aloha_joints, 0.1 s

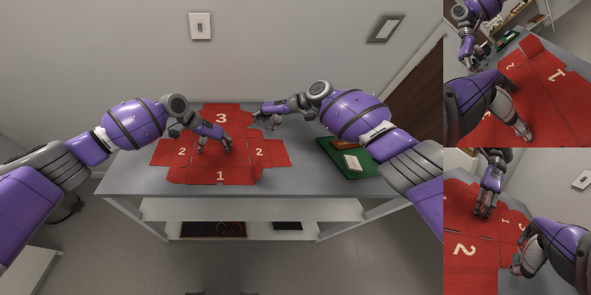R joints 92 37 -57 61 104 -61 -57, 645 -164 50, 9 19 -98, 42 88 21, 11, tips 17 28 106, 17 65 107, 6 44 75, -10 40 66. L joints 92 30 -68 80 91 -64 -46, 549 30 14, 2 -2 -100, -8 100 -2, 96, tips 14 11 123, 21 -100 126, 4 -101 124, -12 -103 122. Torso joints 385. Base. Head 0 48. Camera 177 0 443, 67 0 -74, 0 -100 0
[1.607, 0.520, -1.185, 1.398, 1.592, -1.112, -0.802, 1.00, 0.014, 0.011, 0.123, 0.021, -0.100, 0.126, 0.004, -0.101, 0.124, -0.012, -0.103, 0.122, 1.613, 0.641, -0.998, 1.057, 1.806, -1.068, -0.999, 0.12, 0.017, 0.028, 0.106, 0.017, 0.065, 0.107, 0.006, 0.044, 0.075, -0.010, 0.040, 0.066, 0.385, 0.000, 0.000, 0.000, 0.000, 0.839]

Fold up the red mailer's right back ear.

[1.595, 0.508, -1.201, 1.368, 1.581, -1.112, -0.813, 0.85, 0.015, 0.005, 0.125, 0.021, -0.101, 0.125, 0.004, -0.101, 0.125, -0.013, -0.103, 0.122, 1.595, 0.577, -0.974, 0.885, 1.819, -1.079, -1.140, 0.12, 0.017, 0.028, 0.106, 0.017, 0.065, 0.107, 0.006, 0.044, 0.075, -0.010, 0.040, 0.067, 0.384, 0.000, 0.000, 0.000, 0.000, 0.839]
